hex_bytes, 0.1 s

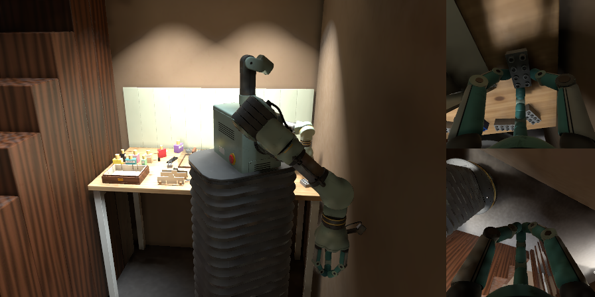R 281 641 771, 0 100 0, -23 0 -97, 0, tips 0 -6 146, 5 6 147, -8 5 147. L 444 782 1771, 0 100 0, 98 0 17, 31, tips 0 26 146, 21 -13 146, -18 -11 145. Base. Camera 810, 0 34 94, 100 1 0

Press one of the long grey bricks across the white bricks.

800800800800800800FFF8008008008008008008008008008017FF7C4800800800E25800800800800800800800800800800800800
